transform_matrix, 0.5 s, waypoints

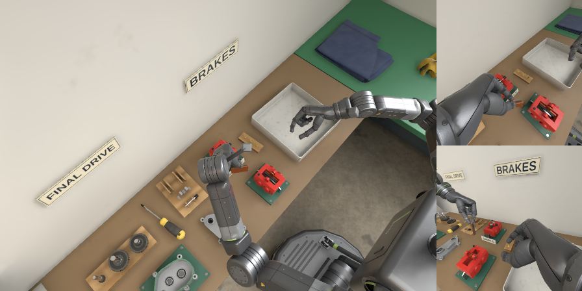R 475 -149 995, 6 70 -71, 98 9 18, 11, tips 15 28 124, 15 65 125, 6 44 75, -10 40 66, -22 39 60. L 549 74 983, -38 -33 -86, -86 47 21, 0, tips 15 -40 125, 17 -54 126, 6 -45 65, -10 -42 58, -22 -41 53. Base. Camera 310 411 1904, 32 -33 -89, -73 -69 -1
right matrix: -0.192 0.980 0.062 0.475 0.703 0.093 0.705 -0.149 0.685 0.179 -0.707 0.995; gripper: 0.011; thumb: 0.015 0.028 0.124; index: 0.015 0.065 0.125; middle: 0.006 0.044 0.075; ring: -0.010 0.040 0.066; little: -0.022 0.039 0.060
left matrix: -0.334 -0.860 -0.385 0.549 -0.821 0.466 -0.329 0.074 0.463 0.206 -0.862 0.983; gripper: 0.000; thumb: 0.015 -0.040 0.125; index: 0.017 -0.054 0.126; middle: 0.006 -0.045 0.065; ring: -0.010 -0.042 0.058; little: -0.022 -0.041 0.053
base: 0.000 0.000 0.000

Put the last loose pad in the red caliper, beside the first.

right matrix: -0.192 0.979 0.062 0.474 0.704 0.093 0.704 -0.149 0.684 0.178 -0.707 0.995; index: 0.015 0.066 0.126; middle: 0.006 0.043 0.075; little: -0.021 0.039 0.059
left matrix: -0.606 -0.621 -0.497 0.519 -0.639 0.752 -0.161 0.048 0.474 0.220 -0.853 0.983; thumb: 0.018 -0.049 0.122; index: 0.018 -0.045 0.123; little: -0.021 -0.041 0.053
base: 0.001 0.000 0.000
